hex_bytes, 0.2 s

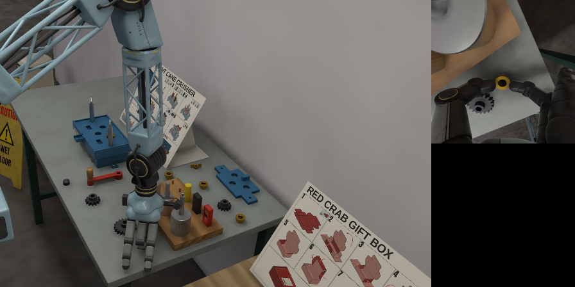R -114 954 1001, 0 100 0, -6 0 -100, 24, tips 0 -26 158, 30 115 166, 0 21 160, -30 111 168. Base. Camera 973, 5 52 85, 100 -10 0

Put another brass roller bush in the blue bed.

7EB7DE73A7FE8007E4F1280081A7F58007F38028007E57F68007E181C800800800
